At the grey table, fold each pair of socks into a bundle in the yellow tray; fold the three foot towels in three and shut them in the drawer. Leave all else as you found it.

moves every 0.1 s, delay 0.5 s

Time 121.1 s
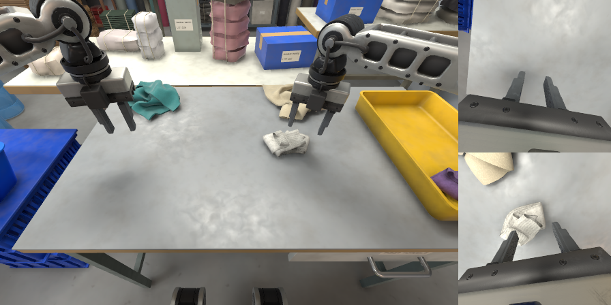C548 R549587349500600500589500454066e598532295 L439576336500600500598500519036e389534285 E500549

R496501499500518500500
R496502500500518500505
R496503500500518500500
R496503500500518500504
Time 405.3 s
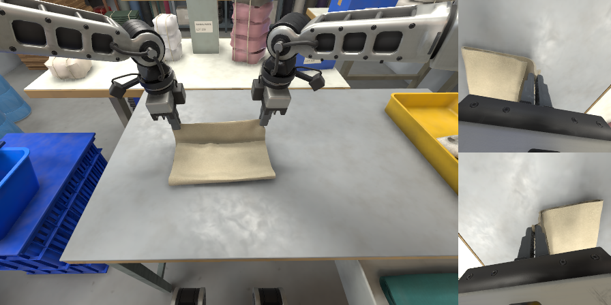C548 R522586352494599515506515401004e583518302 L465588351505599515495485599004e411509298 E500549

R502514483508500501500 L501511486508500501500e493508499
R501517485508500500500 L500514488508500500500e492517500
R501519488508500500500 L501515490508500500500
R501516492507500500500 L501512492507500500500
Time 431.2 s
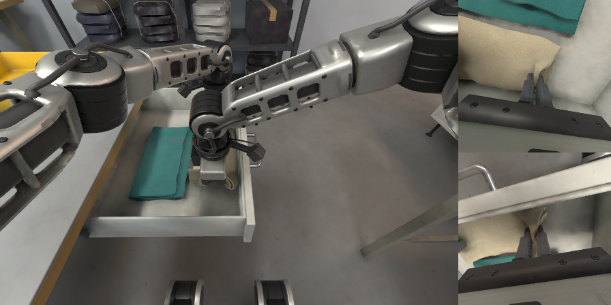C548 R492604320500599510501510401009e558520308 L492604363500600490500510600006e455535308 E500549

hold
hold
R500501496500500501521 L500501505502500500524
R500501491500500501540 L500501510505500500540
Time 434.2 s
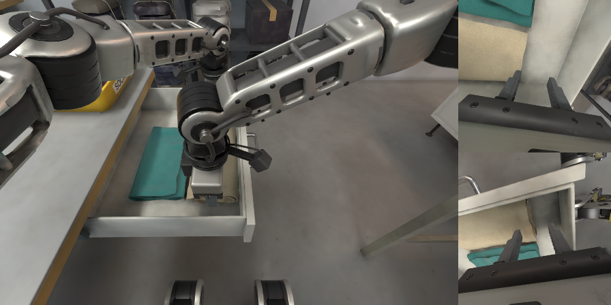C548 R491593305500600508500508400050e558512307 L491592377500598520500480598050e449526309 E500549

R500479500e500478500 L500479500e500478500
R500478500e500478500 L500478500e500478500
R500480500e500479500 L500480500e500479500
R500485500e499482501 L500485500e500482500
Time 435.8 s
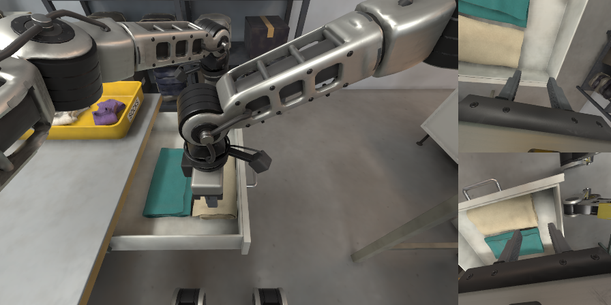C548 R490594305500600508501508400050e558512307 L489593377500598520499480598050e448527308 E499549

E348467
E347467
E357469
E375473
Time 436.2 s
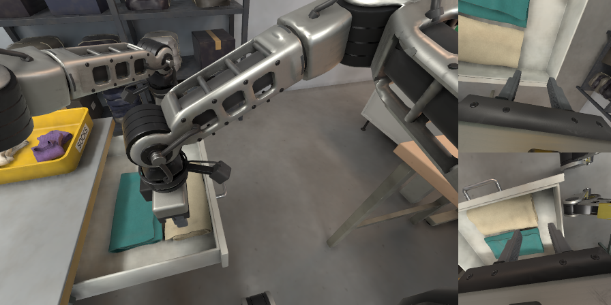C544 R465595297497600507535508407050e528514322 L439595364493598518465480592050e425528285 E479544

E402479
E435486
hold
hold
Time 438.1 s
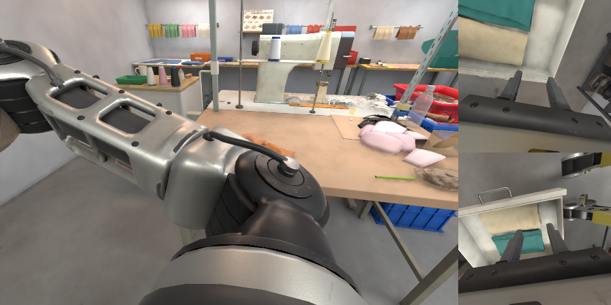C531 R423586246494600500599506488045e444512316 L359584243485599502403485517047e415522187 E420531

R492494550504495499500e524499524 L508495493508503496500
R492494550503495499500 L507496493507503496500
R492495550504496499500 L507496494507503496500
R494496551504496499497 L508497494508504496500
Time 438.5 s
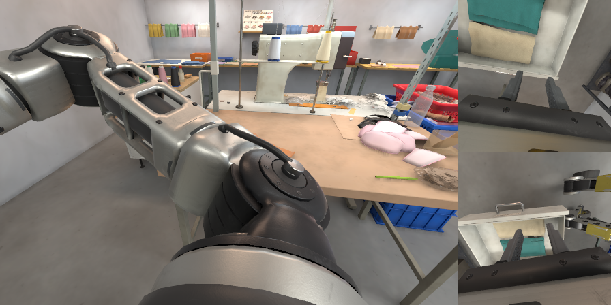C531 R420577266496600502600504497045e454511331 L364575239492599508402491519044e414519178 E420531

R496496550504495499500 L508497493508503496500
R497497551503495499500 L508496493507503496500
R500497551504495499500 L509496494508503497500
R503497551504495499500e524504513 L510496494508504497497
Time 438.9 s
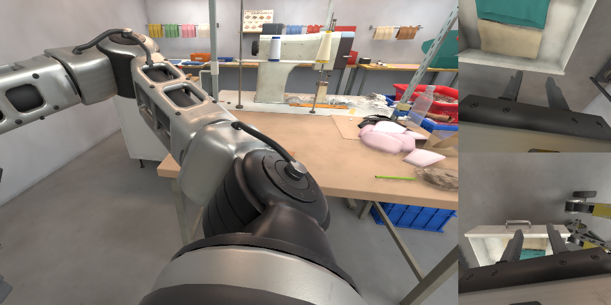C531 R416574288497600507600503505045e465513341 L367573236499598520403494523044e414520168 E420531

R507496549504497500500 L510495492507503496500
R512496549504500500500 L511495492506503496500
R518497548504501500500 L512495492506503497500
R522497546504502501500 L512495492506502497500
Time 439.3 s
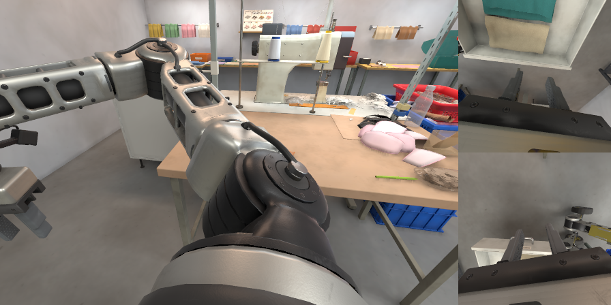C531 R415573311498599511599501512042e475516348 L371571233505595531404496527044e415522160 E420531

R526497543504502501500 L512494492506502497500
R528496541504502500500 L512495492505502498500
R531497540504502500500 L513496492505502498500
R533497539504502500500 L513496493505502497500
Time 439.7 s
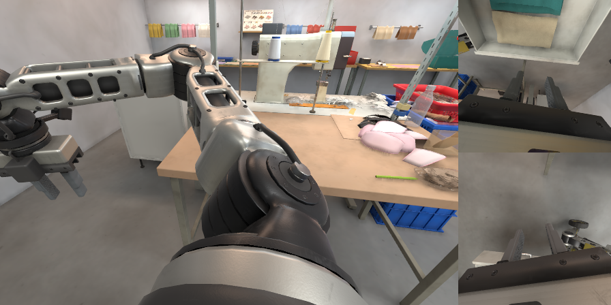C531 R419571332498599517599500515042e487519354 L376569230512591541405498532041e417524152 E420531

R534498537504502500500 L512495493505503497500
R535498536504502500500 L511495493505503498500
R537498535504501500500 L511496494505502498500e506501488
R538498534504501500500 L510497495505502497500e506501489
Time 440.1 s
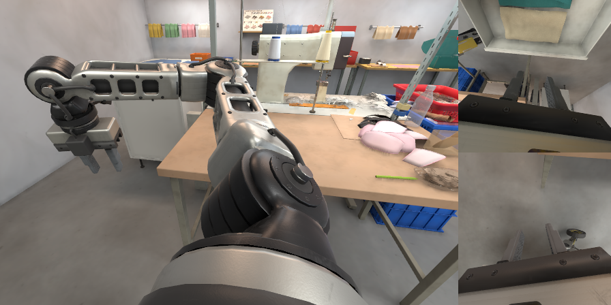C531 R429570349497598522599500513042e499525357 L380567227515587547406498534041e419525146 E420531

R538499533504502500500e528523493 L509497495505502497500
R539499532504503500500e527525491 L508497496505502497500
R540499531503503500500e526517490 L507497497504502498500
R541500529503504500500e530508488 L506498498503502499500
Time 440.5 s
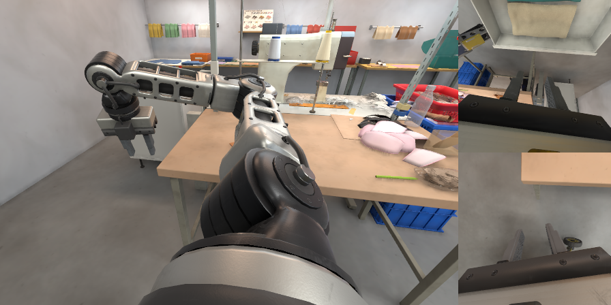C531 R446569368497596528600500510042e519536358 L386564223521582554407499538041e422527139 E420531

R543501527503505499500e531502487 L504499498503501499500
R544500525503505499500e531497486 L503499499502501499500
R546500522503505500500e533494483 L503499499501501499500
R547501520503505500500e533490481 L503499499501501499500
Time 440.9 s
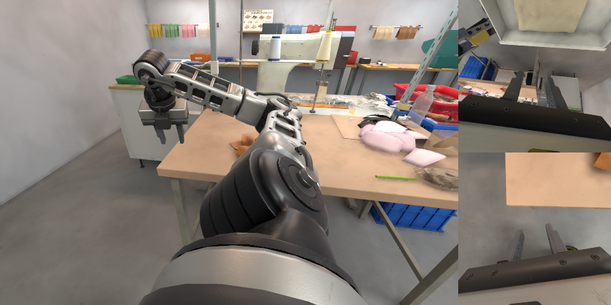C531 R463568382497594533600500507042e532545354 L390563221526577559408500540041e424529135 E420531

R547501519502505500500 L503499498502500499500
R547501518502506500500 L503500499502500499500
R548501517502506500500 L502500499502501499500
R548501517502505499500e518506483 L502499499
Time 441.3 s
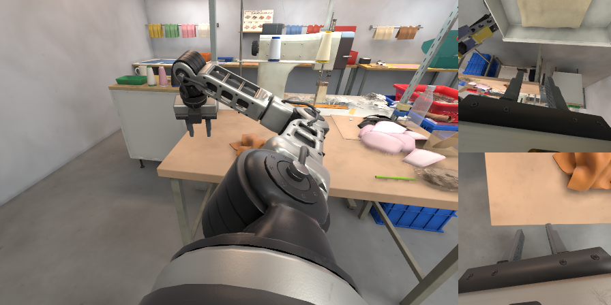C531 R482568394500593537600500500042e546545347 L392563221528574561409499542041e425530134 E420531

R548501517503505499500e515505485 L502499499501501499500
R546501517503505500500e513504486 L502499500
R537500514502504500500e509502490 L502499500501500500500
R526501510501503500500e505501494 L502499499501500500500
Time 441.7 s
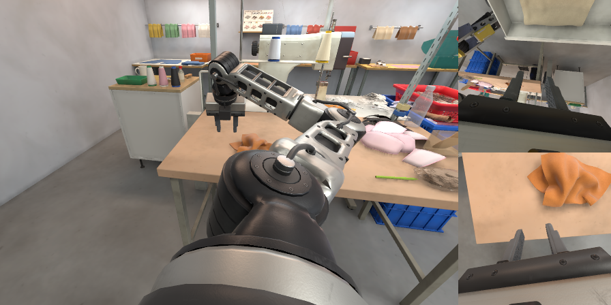C531 R501569401503592539600500493042e555544341 L393563220529572563409500542041e426530133 E420531

R514501505
hold
hold
hold
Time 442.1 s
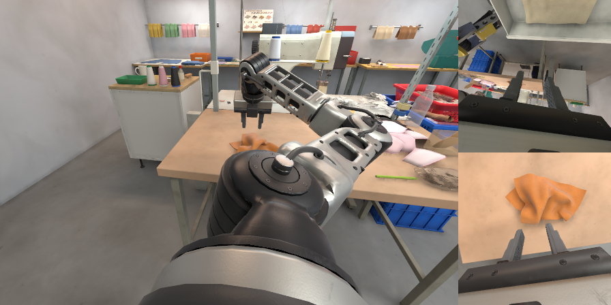C531 R524569409506590542599500484042e562545333 L394562220531571564410500544041e426531132 E420531

hold
hold
R499500500
hold
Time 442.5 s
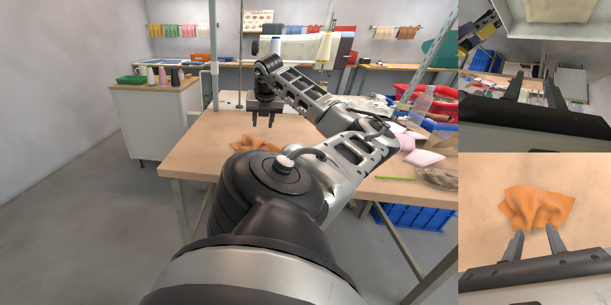C531 R529569411507590543598500483042e563546332 L395562219531570564410500544041e426531131 E420531

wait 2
R502501501499505500500
R505503501498509501500
R508504502498513502500
R510504502497516503500
R510503502497518503500e494501506
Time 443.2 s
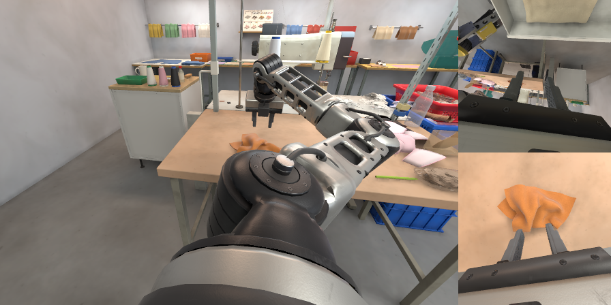C531 R529569411507590543598500483042e563546332 L395562219531570564410500544041e426531132 E420531

R510503502497518502500e493501507
R511504502497517502500e494498507
R510504502497517503500e494498507
R510504502497517503500e495495506
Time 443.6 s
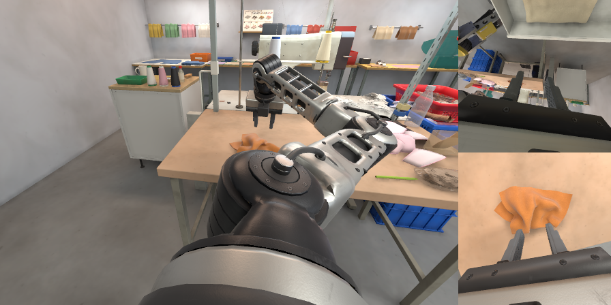C531 R531571412512592539595502468042e562544334 L395562219531570564410500544041e426531132 E420531

R510504502497517503503e496489506
R509504501497517502500e496490505
R509504501497518502500e494492507
R509504502497517503500e494492507
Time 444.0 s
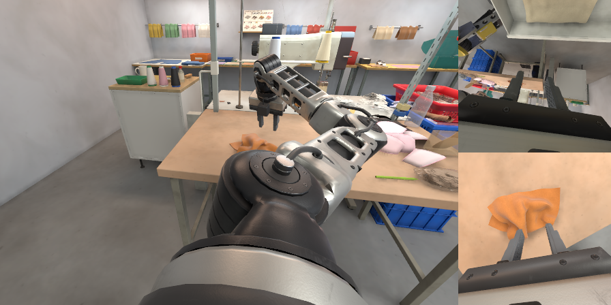C531 R536572413517594530582503444042e559544337 L395562219531570564410500544041e426531132 E420531

R509504502497517503500e494493506
R509505502497517503500
R509505502497517503500
R509505502498517503500
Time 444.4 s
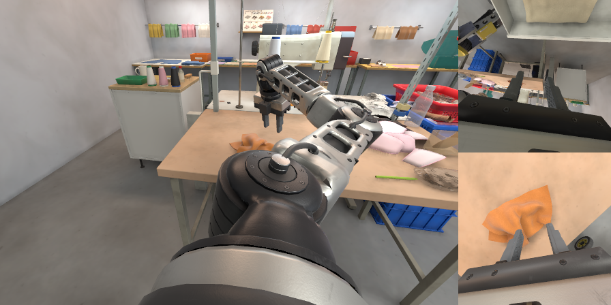C531 R540574414520596520565503424045e557541339 L395562219531570564410500544041e426531132 E420531

R508505502500517503500
R509507503502518503500
R509508503502518503500
R508508503502517504500
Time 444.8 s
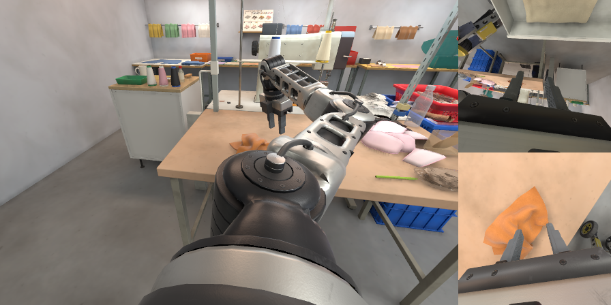C531 R543576414520597511545501411045e555539341 L395562219531570564410500544041e426531132 E420531

R507508503502517504503
R508508503502517504500e497507502
R508509503502517503500
R508509503502517503500
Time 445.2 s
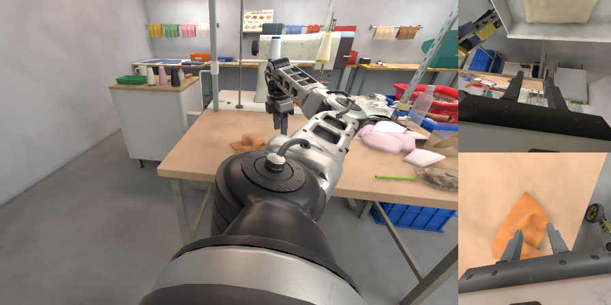C531 R548579416516598505516503401045e552539343 L395562219531570564410500544041e426531132 E420531

R508509503502517504500
R508510503502517504500
R508510503502517503500
R508510504502517503500
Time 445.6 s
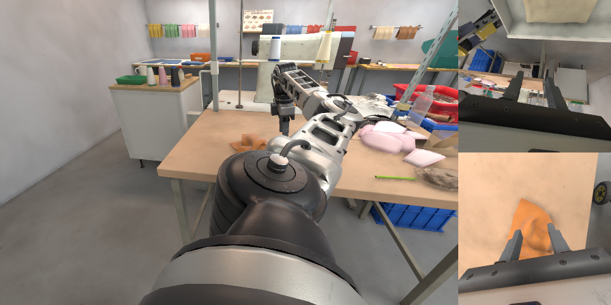C531 R551583417511599504489506401048e551541344 L395562219531570564410500544041e426531132 E420531

R508509504502517504500
R508509503502517504500
R508509503501517504500
R506507503501514503500
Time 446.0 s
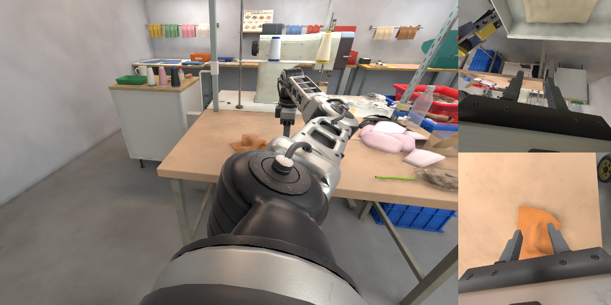C531 R555587418507600504463507407048e551543344 L395562219531570564410500544041e426531131 E420531

R504505502501510502500
R503503501
hold
hold
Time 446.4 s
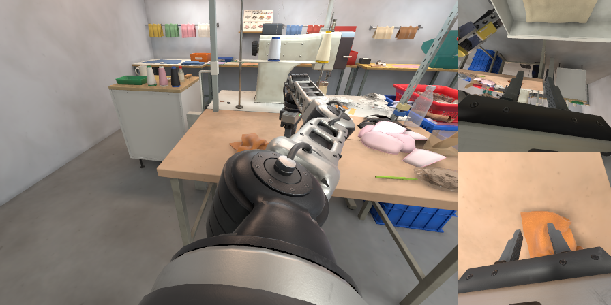C531 R558591420503600506440506420048e549543345 L395562219531570564410500544041e426531132 E420531

hold
hold
hold
R501499500
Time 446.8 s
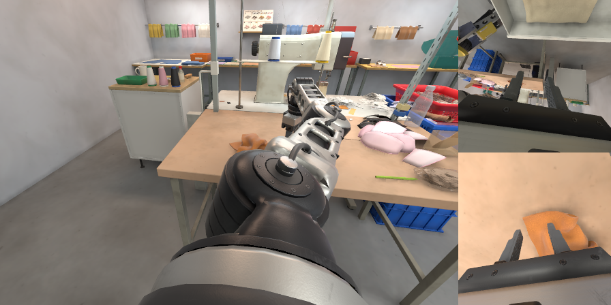C531 R560593420501600506431505428048e548543346 L395562219531570564410500544041e426531131 E420531

hold
R501500500
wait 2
R500507502
R501514503499501500500
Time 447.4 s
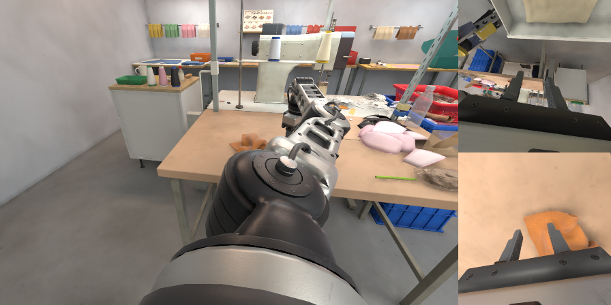C531 R560593420501600506431505428048e548543346 L395562219531570564410500544041e426531132 E420531

R501517503498501501500
R501517502
R500517501
R500516500
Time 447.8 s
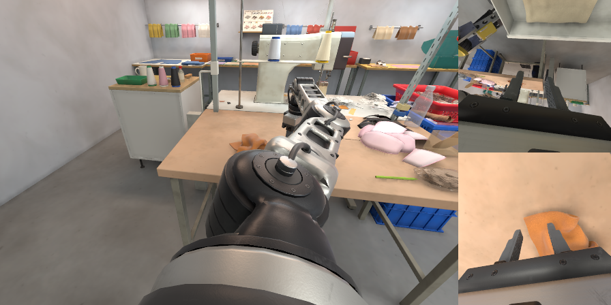C531 R561594421501600506431505428048e547543346 L395562219531570564410500544041e426531132 E420531

R500509501
hold
R500500500
hold
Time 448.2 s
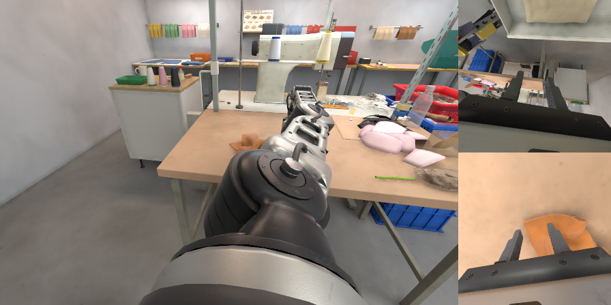C531 R561602421500600504430503429048e541544350 L395562219531570564410500544041e426531131 E420531

hold
hold
hold
R500501500
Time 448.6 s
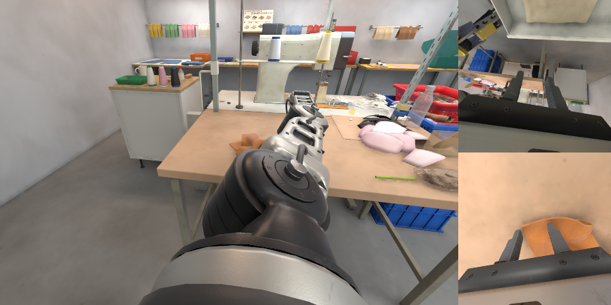C531 R561604422500600504430503428048e540545350 L395562219531570564410500544041e426531132 E420531

R500502500
R500503500
R499503500500500500490
R498503499500500500490
R497503497500500500490
R497503496500500500490
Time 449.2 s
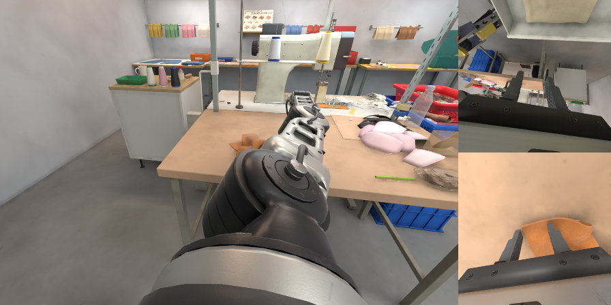C531 R561605422500600504430503429048e540545350 L395562219531570564410500544041e426531132 E420531

R498503497500500500490
R497503497
R497503496499500500493
R497503496
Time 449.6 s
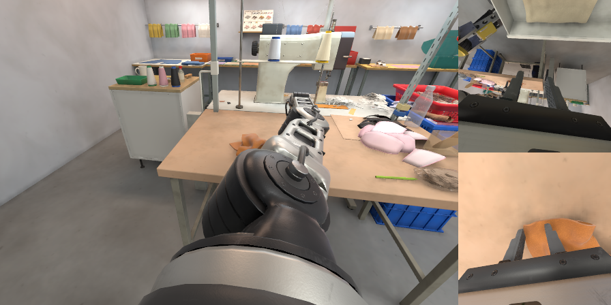C531 R560606421500600504430503429037e542547349 L395562219531570564410500544041e426531132 E420531

R497503496500500500493
R497503496500500501493
R498503496
hold
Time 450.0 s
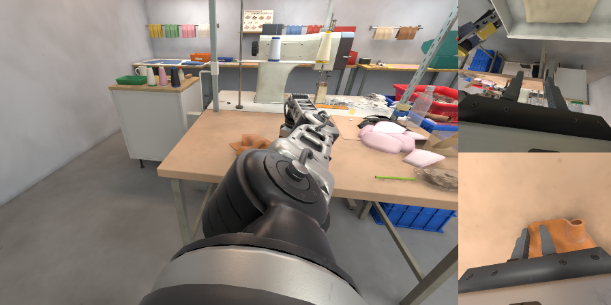C531 R559606420500600505430503428015e546549347 L395562219531570564410500544041e426531132 E420531

R499503498
L500500501
hold
hold
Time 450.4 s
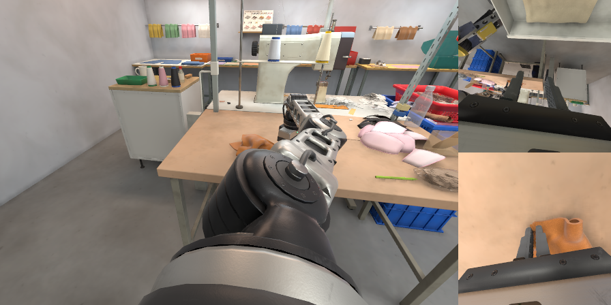C531 R558606419500600505430503428007e548550345 L395562219531570564410500544041e426531132 E420531

R498491498500500500500
R496478497501499500500
R495465497503498501495
R493457497504497501500
